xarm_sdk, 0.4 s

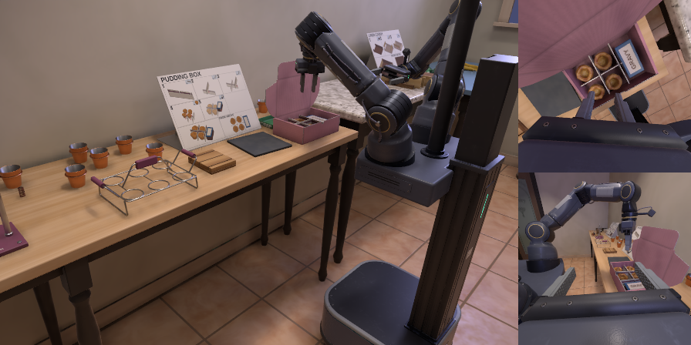R 338 -231 247, 19 98 -7, 98 -18 11, 110. L 512 34 205, 8 -7 -99, -59 -81 1, 36. Base. Camera -488 1311 598, 63 -64 -44, -70 -71 3
right.set_servo_cartesian([338.0, -231.4, 247.1, 121.8, -82.4, 137.4])
right.set_gripper_position(850)
left.set_servo_cartesian([511.7, 33.9, 205.1, 179.4, -5.9, -36.0])
left.set_gripper_position(282)
base.move(0.0, 0.0, 0.0)

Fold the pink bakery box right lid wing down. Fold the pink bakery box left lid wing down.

right.set_servo_cartesian([338.1, -231.3, 247.0, 122.2, -82.4, 137.0])
left.set_servo_cartesian([530.8, 87.2, 230.8, 179.3, -5.9, -53.5])
left.set_gripper_position(251)
base.move(0.0, -0.2, 0.0)
